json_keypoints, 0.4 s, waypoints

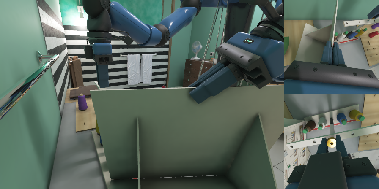R 719 -175 311, 0 -1 -100, -39 -92 1, 25. L 711 133 353, 41 -60 -69, -70 -69 18, 7. Base. Camera 967 227 443, -69 -63 -36, -68 73 2
{"right": {"points": [719.1, -173.8, 431.2, 728.2, -154.1, 311.0, 710.8, -195.8, 311.4]}, "left": {"points": [661.5, 205.3, 435.4, 701.2, 123.9, 355.6, 720.2, 142.4, 350.6]}, "base": [0.0, 0.0, 0.000]}

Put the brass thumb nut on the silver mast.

{"right": {"points": [712.7, -173.6, 417.1, 716.9, -165.6, 297.1, 709.2, -184.1, 297.2]}, "left": {"points": [660.7, 205.3, 436.5, 702.9, 126.3, 356.0, 717.0, 140.1, 352.3]}}
